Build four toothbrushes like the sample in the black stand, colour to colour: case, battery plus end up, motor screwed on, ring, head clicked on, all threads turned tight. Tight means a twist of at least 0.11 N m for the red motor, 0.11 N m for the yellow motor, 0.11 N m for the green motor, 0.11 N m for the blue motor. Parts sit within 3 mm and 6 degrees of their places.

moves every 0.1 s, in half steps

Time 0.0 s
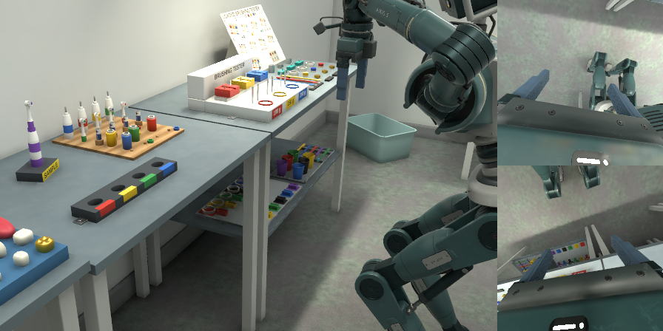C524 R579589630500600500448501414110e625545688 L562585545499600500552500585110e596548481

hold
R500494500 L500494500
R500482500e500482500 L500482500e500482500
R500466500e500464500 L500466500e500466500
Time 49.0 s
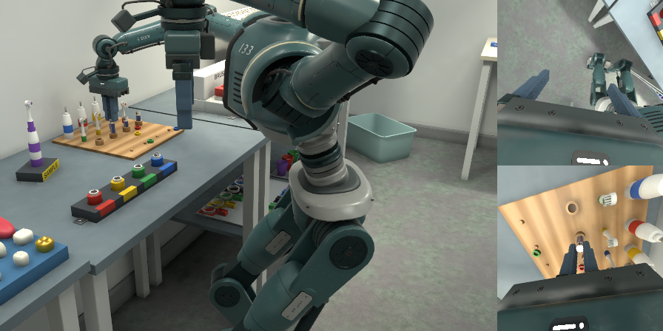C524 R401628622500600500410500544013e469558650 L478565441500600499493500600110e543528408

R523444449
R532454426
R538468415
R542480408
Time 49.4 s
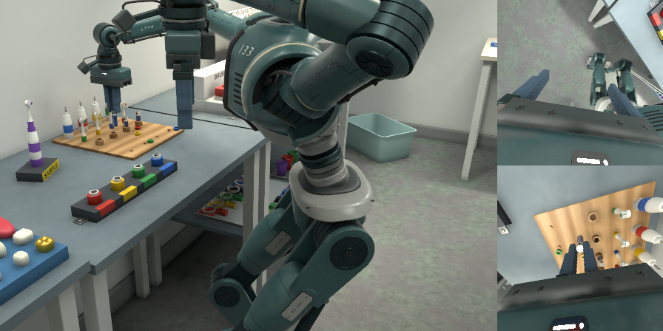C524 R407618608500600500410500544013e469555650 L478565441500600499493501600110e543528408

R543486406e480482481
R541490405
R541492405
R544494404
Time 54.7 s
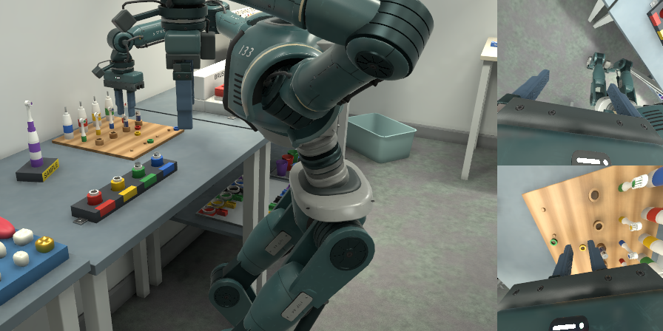C524 R412624623500600499410500543029e478557655 L478565441500600500493500600110e543528408

R473508591
R481514562
R490520531
R497516510
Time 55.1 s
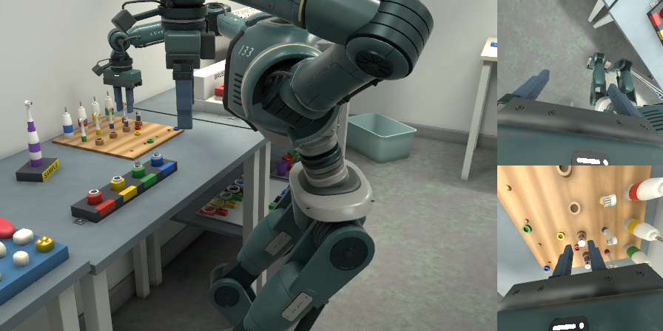C524 R408627636500600499410501543029e479559656 L478565441500600499493501600110e543528408

R497506503500502500500
R500500500
hold
hold
hold
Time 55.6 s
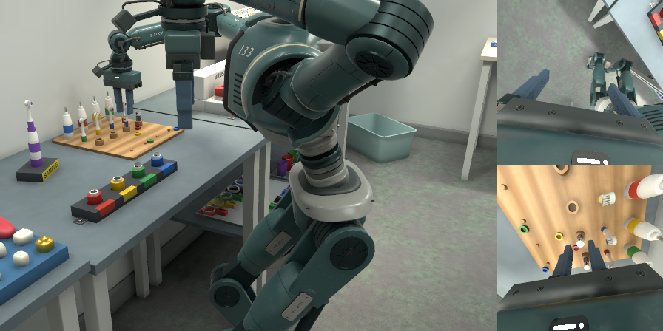C524 R408628637500600499410501544029e478559656 L478565441500600499493500600110e543528408

R500510500
R500520500
R500522500
R499516502
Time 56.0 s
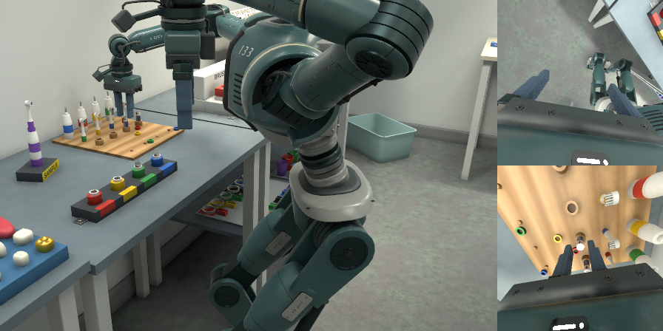C524 R408631637501600499410501544029e478560656 L478565441500600499493501600110e543528408

R500510500
hold
hold
R500500500500500500481
hold
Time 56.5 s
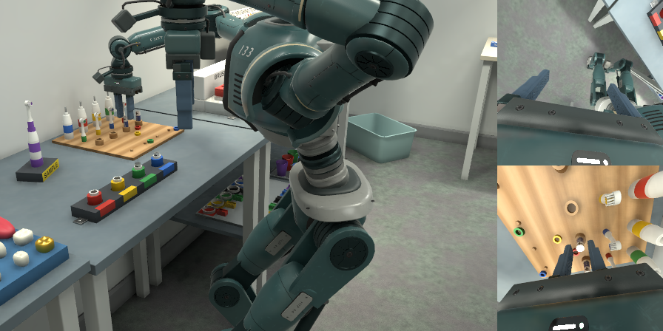C524 R408633637501600499410501544029e478561656 L478565441500600499493500600110e543528408

hold
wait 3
R500500500500500500496
hold
hold
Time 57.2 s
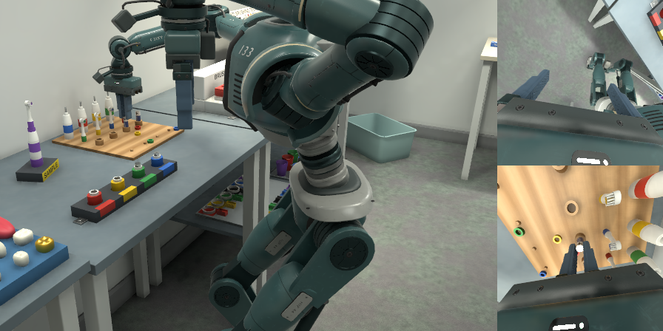C524 R408633637501600499410501544013e478561656 L478565441500600499493500600110e543528408

R500478500
R499456494
R505446468
R511448439e494478495
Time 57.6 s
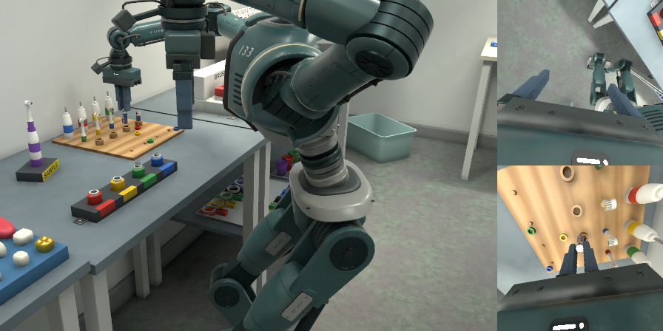C524 R408624633500600499410501544013e479559656 L478565441500600499493501600110e543528408

R514458416
R517470403
R518482399
R518486396
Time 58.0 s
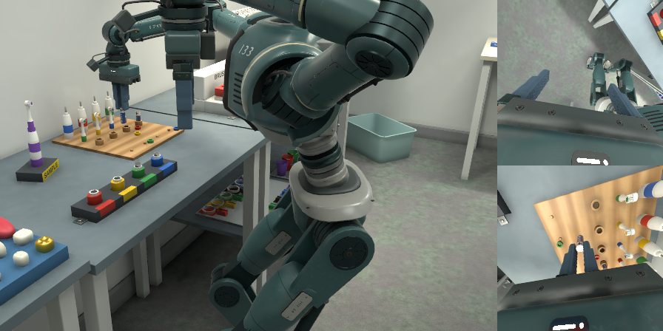C524 R412618612500600500410500544013e475555653 L478565441500600499493501600110e543528408

R517488393e461478471
R517492393
R518492396
R519494394500498500500
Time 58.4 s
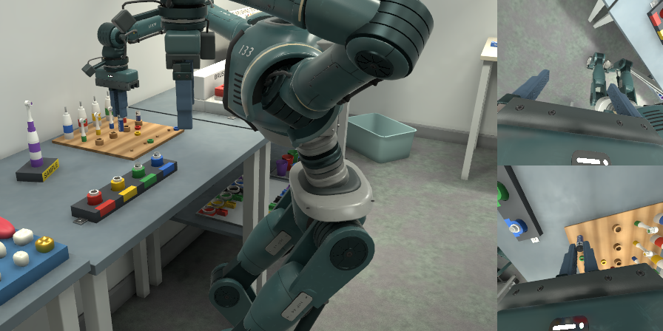C524 R415616589501600500410500544013e465551646 L478565441500600499493501600110e543528408

R519496394
R519498394e449482443
R519498394e449480436
R519498394e451482430
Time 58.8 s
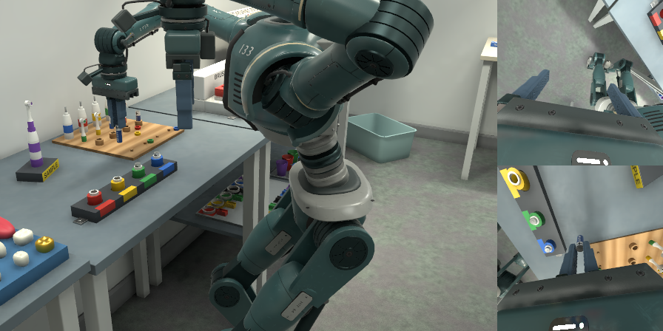C524 R419615567500600501410500543013e454547634 L478565441500600499493501600110e543528408

R519500394e454488427
R518500396e456490421
R518500396e460492416
R518502396e465496413
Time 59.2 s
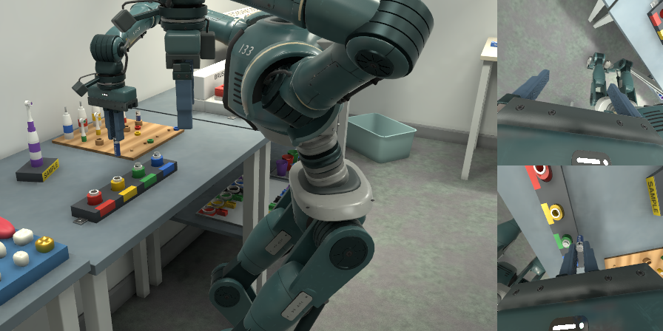C524 R423615544500600501410500543013e444545616 L478565441500600499493501600110e543527408

R518506401e473498416
R515508415
R508516445
R503524477
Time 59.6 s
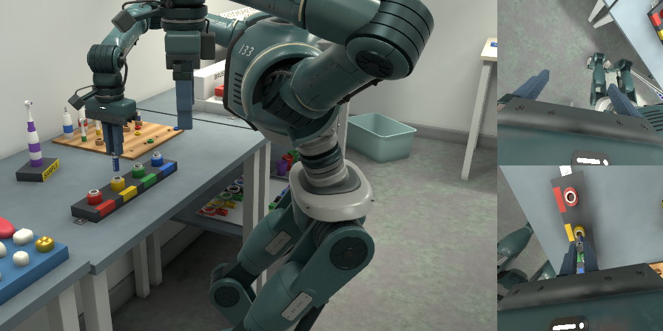C524 R426618529500600501410500543013e439545600 L478565441500600499493500600110e543528408

R499518494
hold
hold
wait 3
R502500501
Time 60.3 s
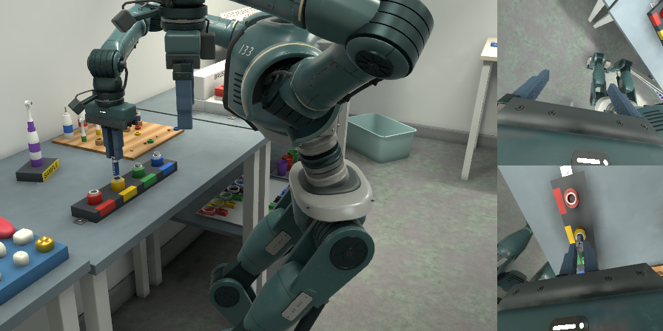C524 R425620528500600501410500543013e439547599 L478565441500600499493500600110e543528408

hold
hold
hold
R500506500
R500512500
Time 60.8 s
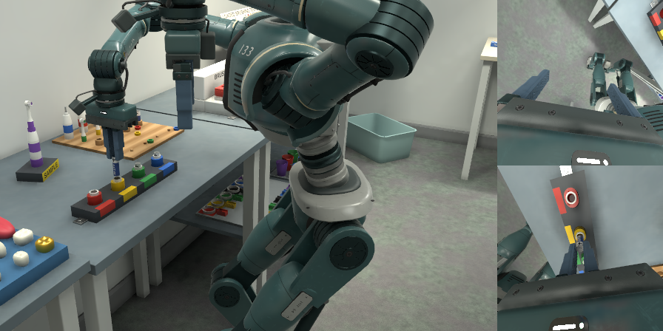C524 R426621529500600501410500543013e439547600 L478565441500600499493500600110e543528408

R500514500
R500514500
hold
hold
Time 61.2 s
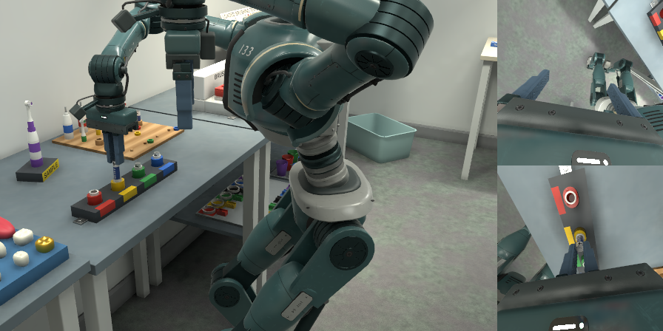C524 R426623529500600501410500543013e438548599 L478565441500600499493500600110e543528408

hold
R500514500
R500528500
R500536500
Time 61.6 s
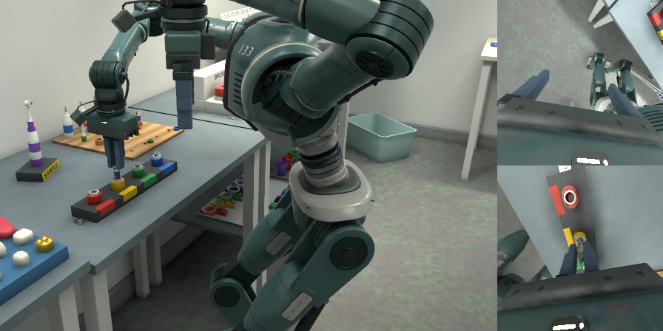C524 R426627529500600501410500543013e438550599 L478565441500600499493500600110e543528408

R500536500
R500530500
R500518500
R500508500
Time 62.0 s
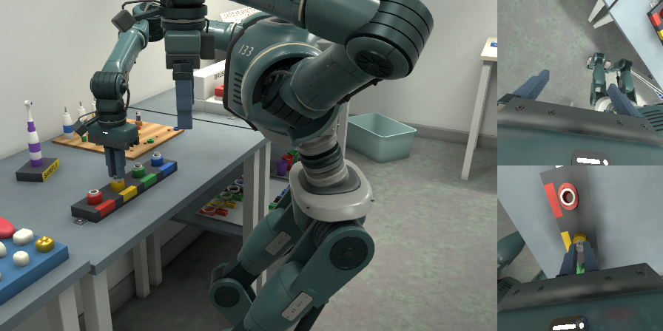C524 R426632529500600501410500543013e437553598 L478565441500600499493501600110e543528408

R500502500500500500510
hold
hold
hold
R500498500
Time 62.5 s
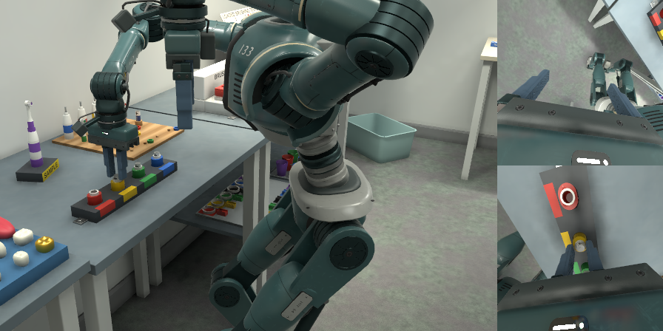C524 R426632529500600501410500543023e437553598 L478565441500600499493500600110e543528408

R501484506
R498468519
R494468555
R491476588
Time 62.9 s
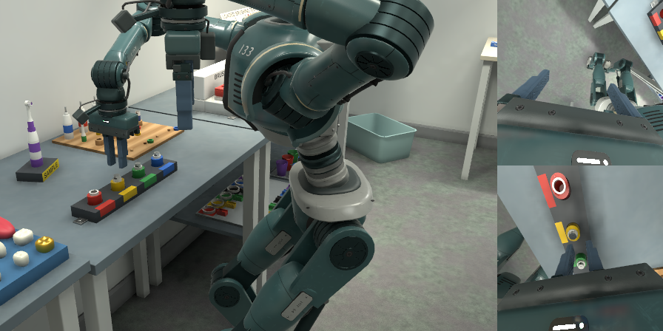C524 R425627537500600501410500543023e439550604 L478565441500600500493500600110e543528408

R488486606e533488596
R487490611e542488598
R489494612
R489496612500500500505
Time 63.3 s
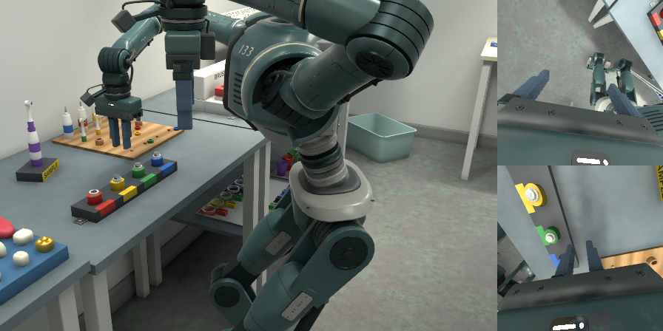C524 R423625560500600500410500543023e447549625 L478565441500600500493500600110e543528408

R489498612
R489498615
R489498612
R489498612e563510562
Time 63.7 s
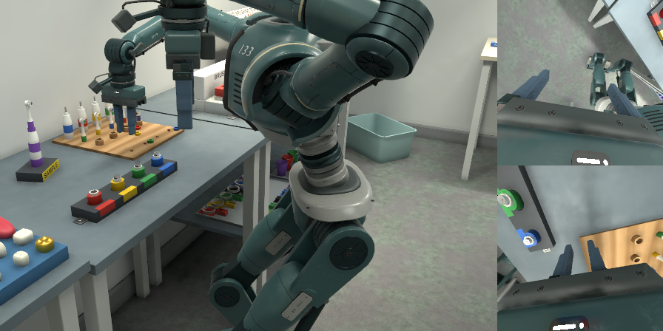C524 R421624581500600499410500543028e461552643 L478565441500600500493500600110e543528408

R488500614e562510553
R488500614e562514548
R489502612
R489500612
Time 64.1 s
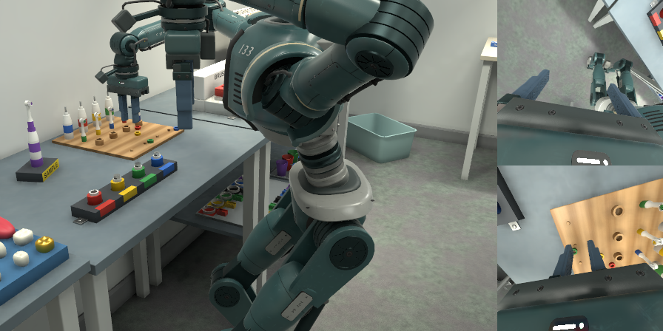C524 R418624609500600499410501543028e475555653 L478565441500600500493500600110e543528408

R489500612
R489502612
R489504612
R489504612
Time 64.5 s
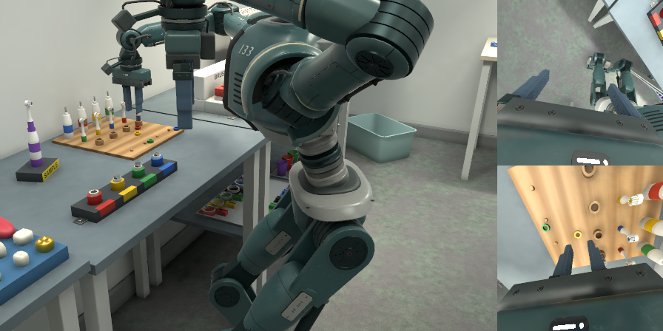C524 R416625633500600499410501543028e485559659 L478565441500600500493500600110e543528408

R490504608
R492506599
R494514567
R497520536e498498499
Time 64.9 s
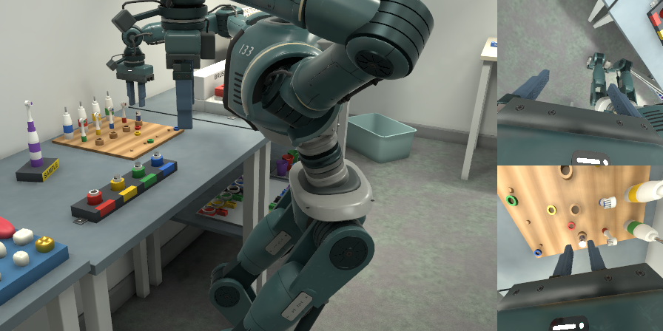C524 R415627650500600499410501543028e488561660 L478565441500600499493500600110e543528408

R499514514
hold
hold
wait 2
R500502497
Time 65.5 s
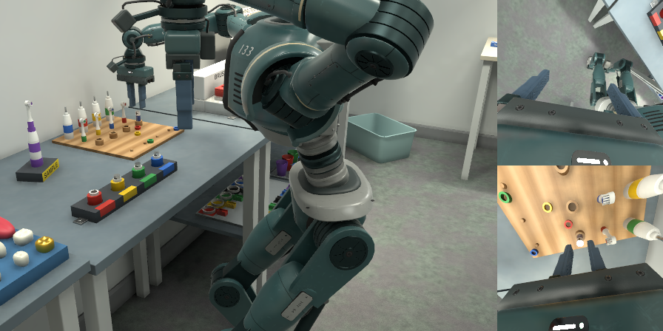C524 R414628651500600499410500543028e488561660 L478565441500600499493500600110e543528408

hold
hold
hold
R500510500
R500520500
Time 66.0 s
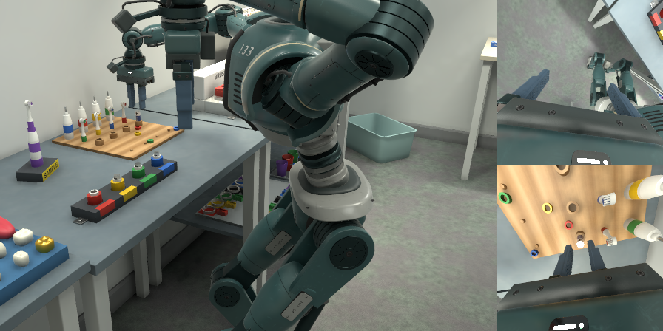C524 R414629651500600499410500543028e488561660 L478565441500600499493500600110e543528408

R499522502
R499516502
R500508500
hold
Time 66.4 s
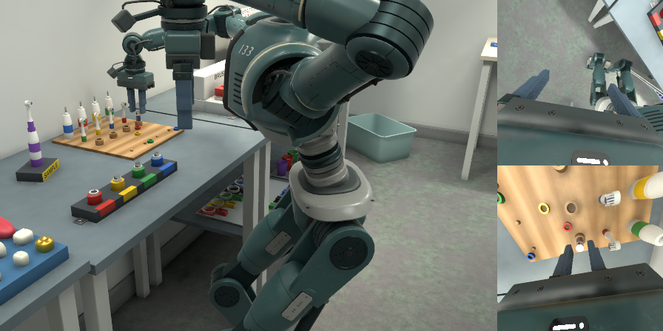C524 R414633651500600499410500543028e487561660 L478565441500600499493501600110e543528408

hold
R500500500500500500481
hold
hold
hold
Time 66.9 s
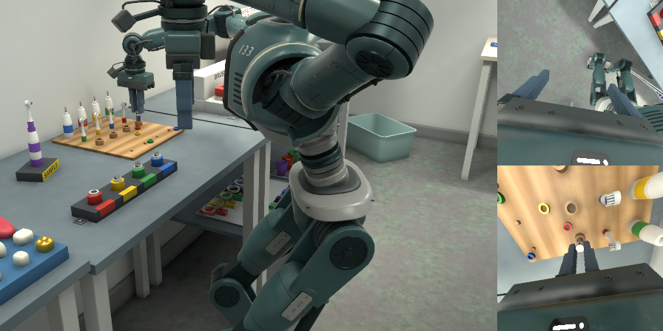C524 R414633651500600499410500543013e487561660 L478565441500600499493500600110e543528408

hold
hold
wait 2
R501478498
R501456493
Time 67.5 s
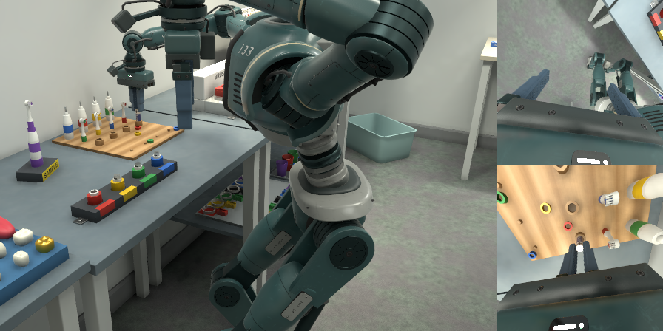C524 R414630651500600499410500543013e487561660 L478565441500600499493501600110e543528408

R501446464
R501452432
R500462408
R500472395e470478486
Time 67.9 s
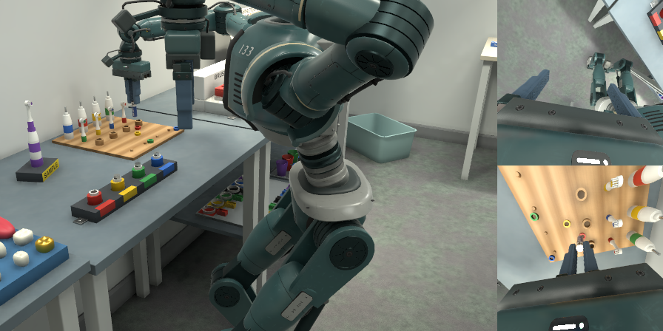C524 R414620636500600500410500543013e486559659 L478565441500600499493501600110e543528408

R501480388
R501486388
R503490389
R503492389
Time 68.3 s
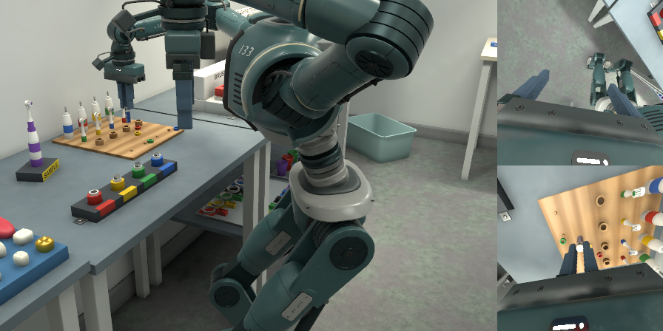C524 R415617612500600500410500543013e477555655 L478565441500600499493501600110e543528408

R503492389e443476462
R501494388e441472455
R501494388e439476448
R504496387e440482444
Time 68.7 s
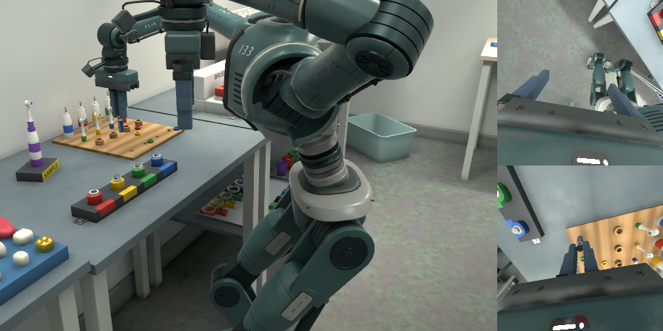C524 R415616588500600500410500543013e465549645 L478565441500600499493501600110e543528408

R504496387e441480437
R504498387e441482429
R501498388e444484423
R501498388
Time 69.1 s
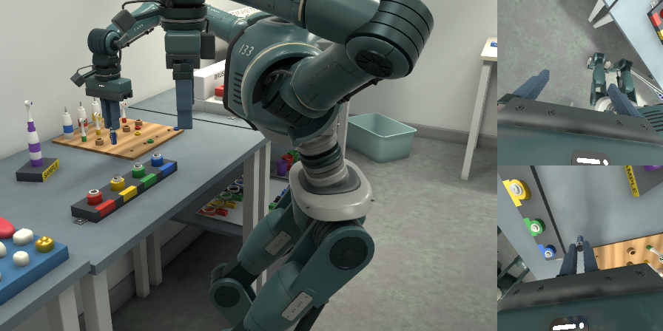C524 R416615564500600500410500544013e452546630 L478565441500600499493501600110e543528408

R503498389
R504500387
R504498387
R503500389
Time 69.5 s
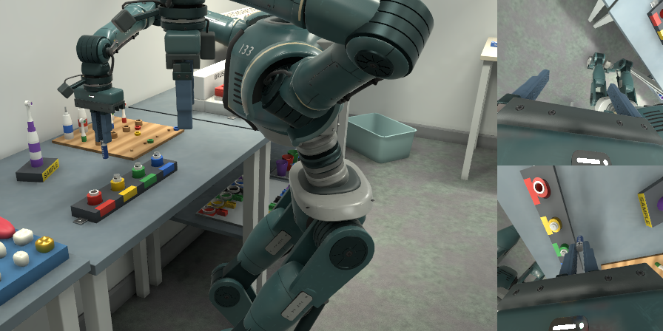C524 R416615539500600501410500544013e442545610 L478565441500600499493501600110e543528408

R503502389e478496400
R503502389e485498398
R502504396
R502508409
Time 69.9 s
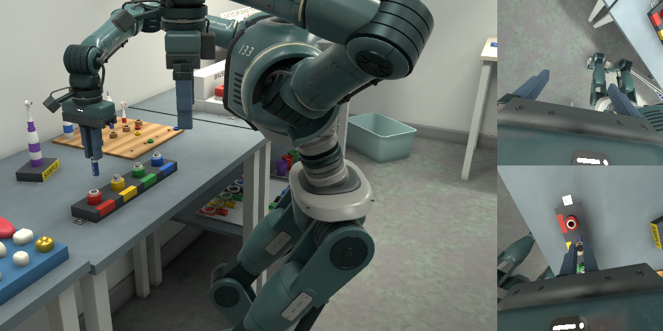C524 R416616516500600501410500544013e438545588 L478565441500600499493501600110e543528408

R502518440
R500524472
R498518493
hold
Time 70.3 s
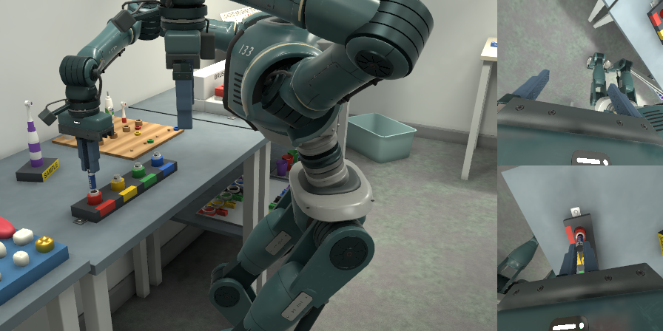C524 R416620510500600500410500544013e437549580 L478565441500600499493501600110e543528408

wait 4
R502498501
hold
hold
hold
R500506500
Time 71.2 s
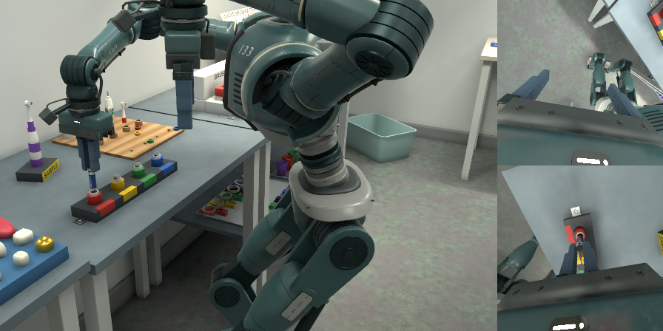C524 R416620511500600500410500543013e437548580 L478565441500600499493500600110e543528408

R500514500
R500516500
R500514500
hold
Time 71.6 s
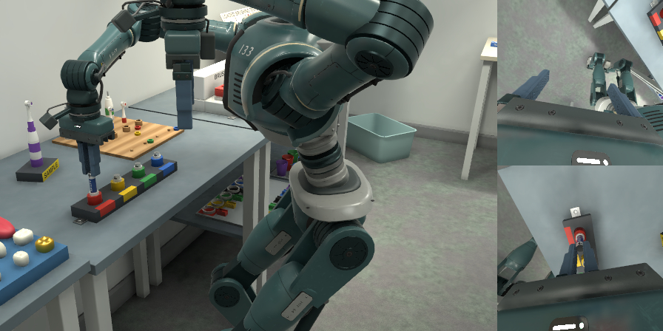C524 R416622511500600500410500543013e437550580 L478565441500600499493500600110e543528408

R500504500
hold
hold
R499514502
R499526502
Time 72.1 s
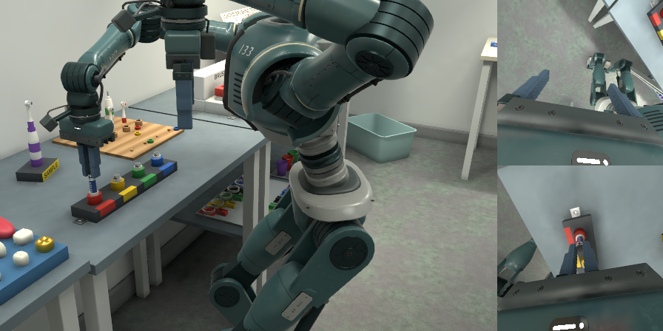C524 R416624511500600500410500544013e437551580 L478565441500600499493500600110e543528408

R500536500
R500536500
R500530500
R500518500
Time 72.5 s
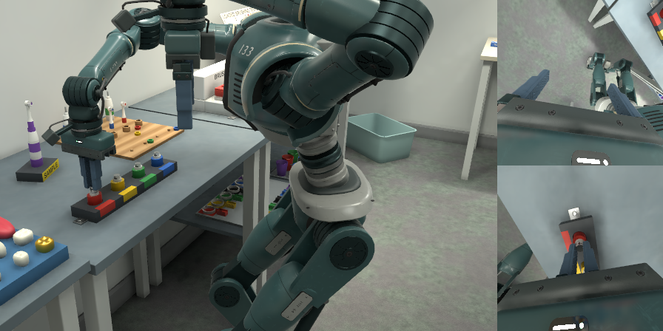C524 R416631511500600500410500543013e436555579 L478565441500600499493500600110e543528408

hold
R500502500500500500511
hold
hold
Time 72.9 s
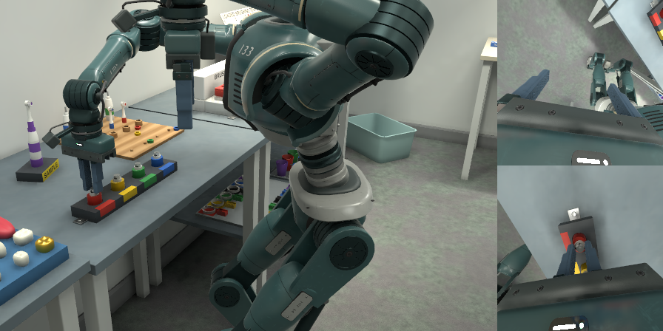C524 R416632511500600500410500544019e436555579 L478565441500600499493501600110e543528408

hold
R500496500
R499476504
R496454512500496500500
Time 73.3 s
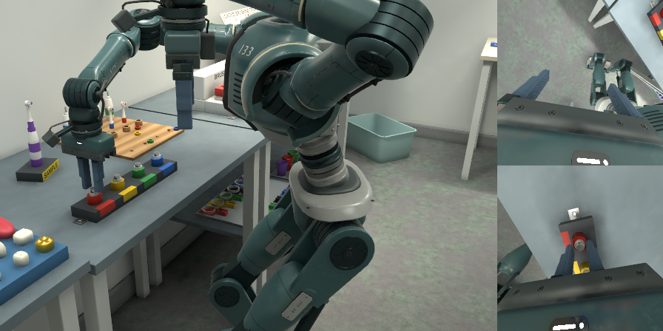C524 R416630511500600500410500543024e436554580 L478565441500600499493500600110e543528408

R483442540500484500500
R469440570502474501500
R458452590502468501500
R455466597500464500500
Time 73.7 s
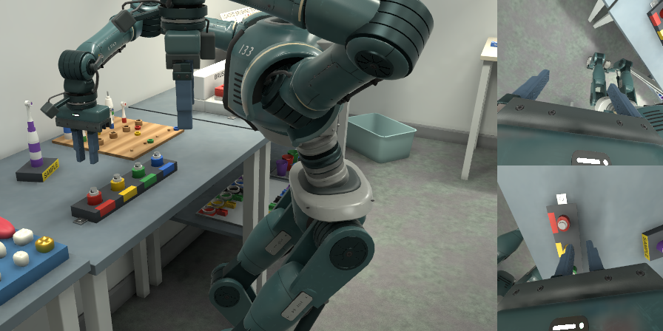C524 R410618524499600501404499528024e437548592 L478565441500600500493500600110e543528408

R454476602500460500500
R454480602502458501517
R455486603503454500500e517496565
R452488603503452500500
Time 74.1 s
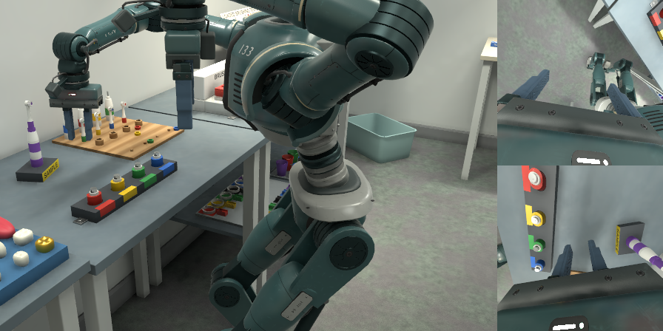C524 R401614546499600500400499497035e440548608 L478565441500600500493500600110e543528408

R452492603502452501500
R452494603502452501500
R454494604503452503500
R455496603504452501500
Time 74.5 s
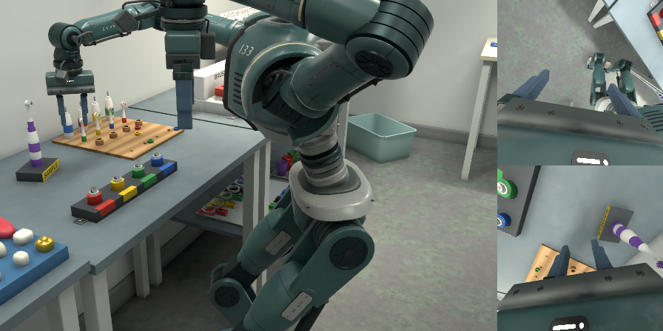C524 R391612568498600501407498462041e445550620 L478565441500600500493500600110e543528408

R454498602503452500500
R452498603503452500500
R452498603502454501500
R454500602502456501500
